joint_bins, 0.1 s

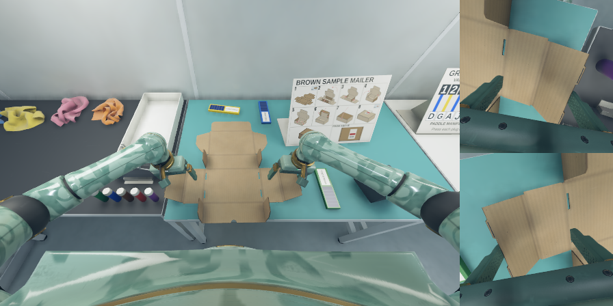R joints 38 42 -61 95 84 -89 70, 404 -213 64, 1 16 -99, -2 99 16, 109. L joints 35 39 -58 97 82 -93 75, 398 193 64, 1 -17 -99, -3 98 -17, 107. Torso joints 490. Base. Head 0 55. Camera 98 0 667, 57 0 -82, 0 -100 0

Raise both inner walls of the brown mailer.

131 126 125 130 127 121 136 239 132 125 124 128 130 119 137 239 128 128 128 128 128 128
